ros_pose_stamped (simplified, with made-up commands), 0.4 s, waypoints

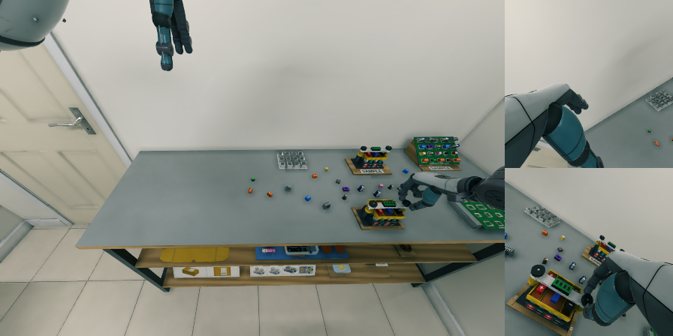R 554 -565 114, 1 0 -100, 100 0 1, 7, tips 15 40 153, 29 78 155, 9 55 93. L 656 159 553, 0 0 -100, -100 0 0, 119, tips 21 14 152, 30 -130 154, 6 -130 154. Base. Camera 186 -2 648, 72 -1 -70, -2 -100 0
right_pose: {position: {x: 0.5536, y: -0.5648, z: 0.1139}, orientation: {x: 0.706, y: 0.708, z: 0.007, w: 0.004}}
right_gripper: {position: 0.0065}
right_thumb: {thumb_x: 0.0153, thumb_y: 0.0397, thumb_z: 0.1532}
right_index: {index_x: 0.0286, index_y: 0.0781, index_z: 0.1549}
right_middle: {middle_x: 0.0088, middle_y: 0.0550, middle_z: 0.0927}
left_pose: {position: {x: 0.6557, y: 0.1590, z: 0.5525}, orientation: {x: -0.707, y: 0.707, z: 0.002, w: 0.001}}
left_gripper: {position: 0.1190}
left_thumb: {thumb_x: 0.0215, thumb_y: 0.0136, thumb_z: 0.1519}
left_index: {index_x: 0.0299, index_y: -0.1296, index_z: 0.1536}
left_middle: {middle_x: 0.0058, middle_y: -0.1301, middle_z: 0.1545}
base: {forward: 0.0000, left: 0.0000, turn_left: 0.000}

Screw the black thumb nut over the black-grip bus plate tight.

right_pose: {position: {x: 0.5532, y: -0.5645, z: 0.1140}, orientation: {x: 0.706, y: 0.708, z: 0.006, w: 0.003}}
right_gripper: {position: 0.0136}
right_thumb: {thumb_x: 0.0212, thumb_y: 0.0333, thumb_z: 0.1530}
right_index: {index_x: 0.0236, index_y: 0.0838, index_z: 0.1548}
right_middle: {middle_x: 0.0088, middle_y: 0.0550, middle_z: 0.0919}
left_pose: {position: {x: 0.6552, y: 0.1590, z: 0.5528}, orientation: {x: -0.707, y: 0.707, z: 0.002, w: 0.001}}
base: {forward: -0.0001, left: 0.0000, turn_left: 0.000}
